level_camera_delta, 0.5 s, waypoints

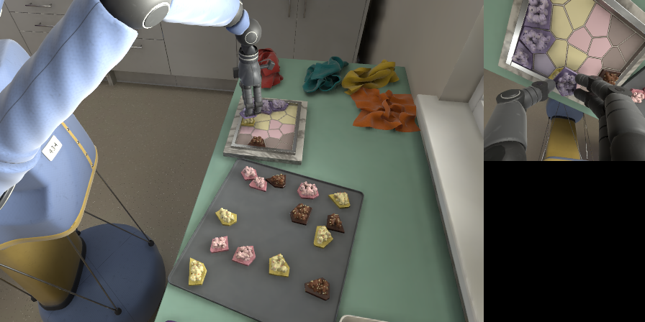R 2 734 954, 0 100 0, 25 0 -97, 35, tips 0 -28 177, 15 29 178, -15 29 178. Base. Camera 835, -2 73 69, 100 3 0

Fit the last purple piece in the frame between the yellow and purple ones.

R506509558501439499485t500508498i500495499m500495499 B500500500
